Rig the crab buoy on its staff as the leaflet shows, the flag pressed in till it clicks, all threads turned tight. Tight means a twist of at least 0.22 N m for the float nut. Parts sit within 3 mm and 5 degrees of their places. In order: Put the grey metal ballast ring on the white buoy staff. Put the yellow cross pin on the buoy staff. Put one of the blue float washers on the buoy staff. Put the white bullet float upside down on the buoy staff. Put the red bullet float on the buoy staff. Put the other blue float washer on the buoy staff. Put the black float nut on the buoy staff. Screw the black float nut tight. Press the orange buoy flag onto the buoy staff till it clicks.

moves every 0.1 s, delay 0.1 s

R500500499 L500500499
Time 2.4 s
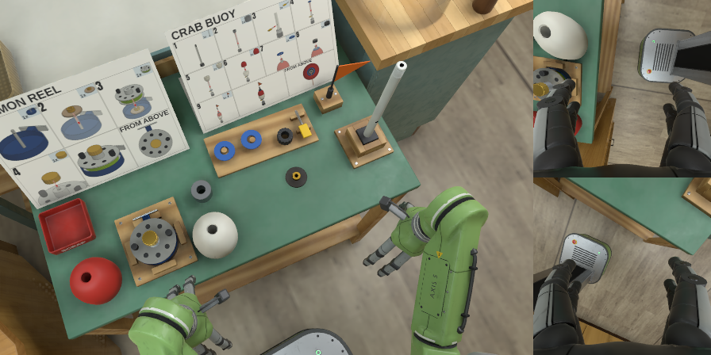C572 R572742293486599505559504581126t518426647i518574647m482574647r482426647e571704218 L472742254510599510552504415126t518574647i518426647m482426647r482574647e486705178

hold
R501500501501498499500
R503500504502495497500
R504501508503491495500
R506502512504487493500
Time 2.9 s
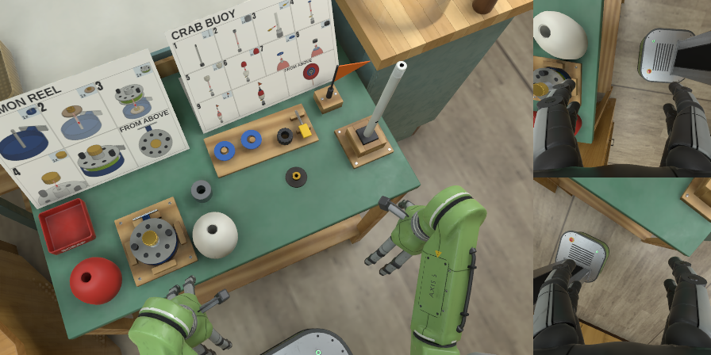C572 R573742295489599506553500585126t518426647i518574647m482574647r482426647e572705219 L472742254510599510552503415126t518574647i518426647m482426647r482574647e486705178

R507502516505483491500
R507500520507480488500
R507499525508476486500e501500508
R506497531509472484500e501500510
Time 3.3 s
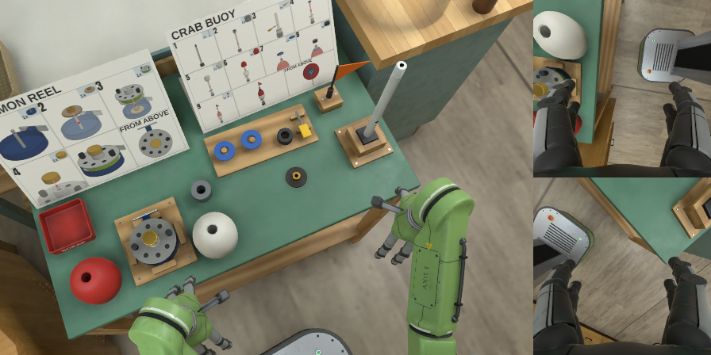C572 R577743305504599515521485597126t518426647i518574647m482574647r482426647e572705222 L472742254510599510552503415126t518574647i518426647m482426647r482574647e486705177

R503495536510469482500e500500512
R500491541511466480500e499501513
R495486547512463477500e498500514
R488482552513461475500e497500515
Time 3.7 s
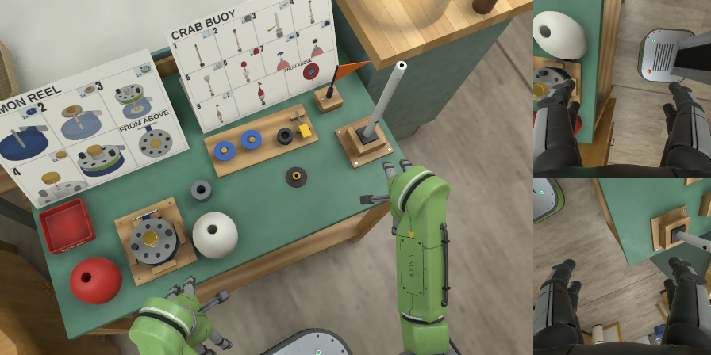C572 R577740321519593532474473593126t518426647i518574647m482574647r482426647e572705228 L472742254510599510552503415126t518574647i518426647m482426647r482574647e486705177

R479476555514459473500e495500517
R470470557515457470500e493499517
R459463558516456468500e491499517 L500499499
R448456556518456466500e489498517
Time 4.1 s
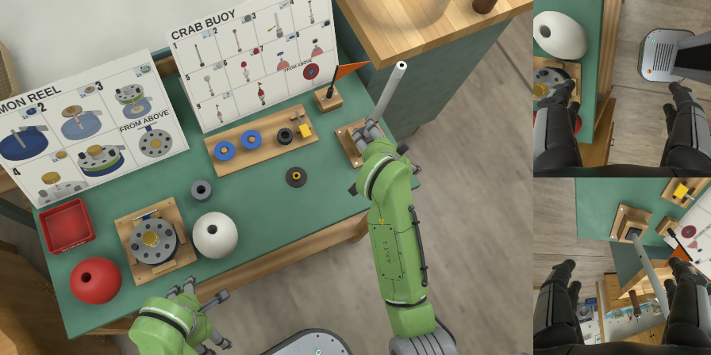C572 R566728346526574562418483555126t518426647i518574647m482574647r482426647e569705236 L472742254510599510552503415126t518574647i518426647m482426647r482574647e486705178

R438449552521457464500e488498516
R432442546524460462500e487497514
R428434538528463462500e486496514
R428427529531468462500e486495512
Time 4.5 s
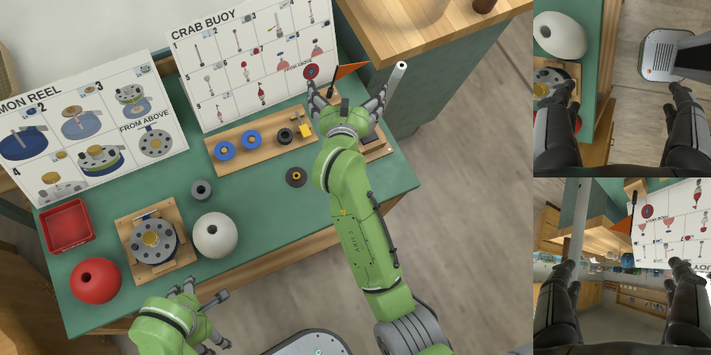C572 R535700369510533594405532499126t518426647i518574647m482574647r482426647e563703243 L472742254510599510552503415126t518574647i518426647m482426647r482574647e486705177

R432421519534473464500e487495512
R437417509537477465500e489495511
R443417500539480466500e491494511
R447420491539483467500e492493511
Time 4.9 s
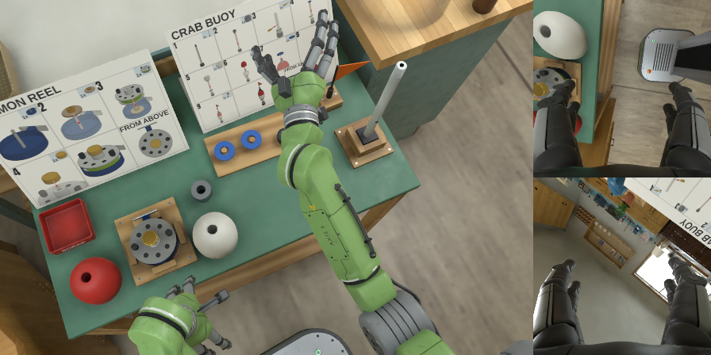C572 R512670373488490599430571499126t518426647i518574647m482574647r482426647e558700248 L472742254510599510552503415126t518574647i518426647m482426647r482574647e486705177

R450427482538485468500e493492510 Le500500501
R450438476537485468500e495494512
R449453471535486466500e496493511 Le500502501
R450469469533486465500e496494512
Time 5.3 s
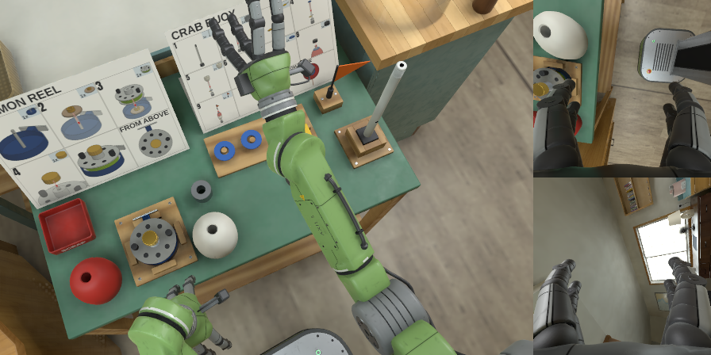C572 R487642362453455576471589535126t518426647i518574647m482574647r482426647e555697253 L472742254510599510552503415126t518574647i518426647m482426647r482574647e486705177

R450485469529486464500
R454501471526487463500
R459513474523488463500
R466524478520489462500e497492512
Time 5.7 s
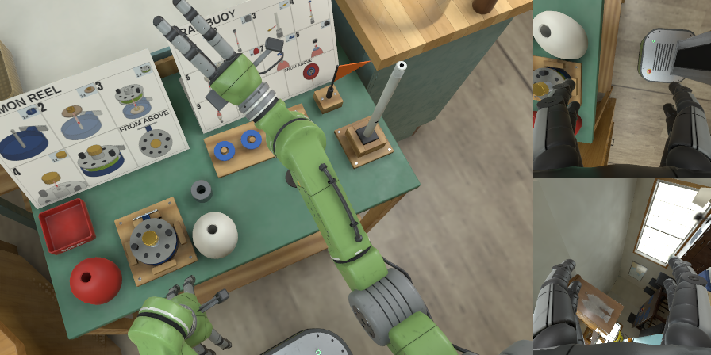C572 R469642352424463553503580560126t518426647i518574647m482574647r482426647e554693256 L472742254510599510552503415126t518574647i518426647m482426647r482574647e486705178

R474534483518490462500e497494513
R482539488515491463500
R490542492513493464500
R498542496511494465500
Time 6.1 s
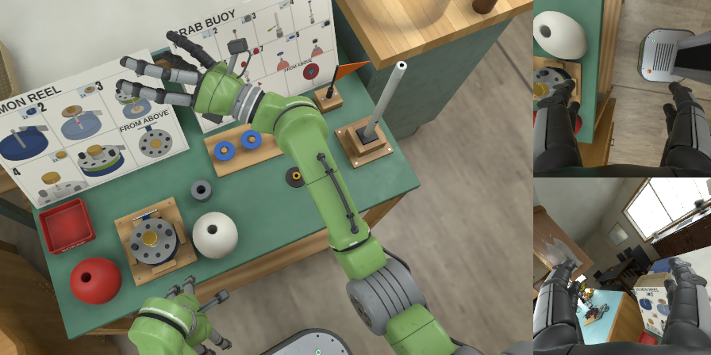C572 R459659346408498539531555578126t518426647i518574647m482574647r482426647e552690260 L472742254510599510552503415126t518574647i518426647m482426647r482574647e486706178

R505541499509495467500e497491509
R511536502507497469500e496492509
R515533503506498471500e496493508
R517528504506498473500e496492507
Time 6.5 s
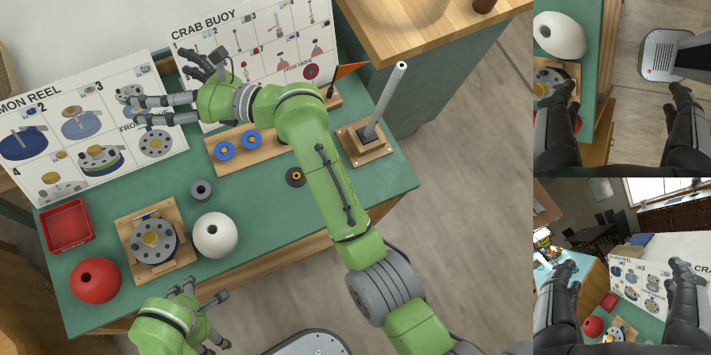C572 R464678347415537536547525585126t518426647i518574647m482574647r482426647e551687263 L472742254510599510552503415126t518574647i518426647m482426647r482574647e486706178

R519525505505499476500e496493507
R519519505504500479500
R518515504503500482500
R516511503502500485500
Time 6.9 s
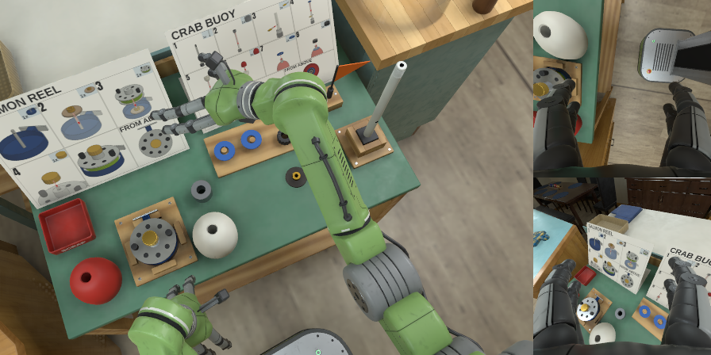C572 R472686350428558538551506586126t518426647i518574647m482574647r482426647e550685265 L472742254510599510552503415126t518574647i518426647m482426647r482574647e486706178

R514508502501501489500
R510505501501501492500
R506503501501500495500
R503501500
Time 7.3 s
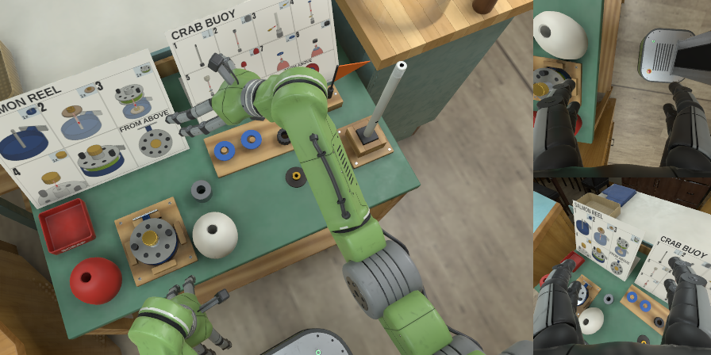C572 R475689351434564539551500586126t518426647i518574647m482574647r482426647e550683265 L472742254510599510552503415126t518574647i518426647m482426647r482574647e486706178

R501500499500500499500
hold
hold
hold
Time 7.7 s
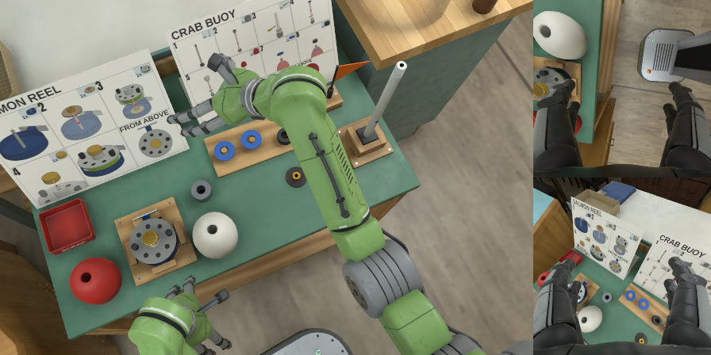C572 R476689351434564539551500586126t518426647i518574647m482574647r482426647e550683265 L472742254510599510552503415126t518574647i518426647m482426647r482574647e486706178

R501499499
hold
R502498498
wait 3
L503500491500494500500
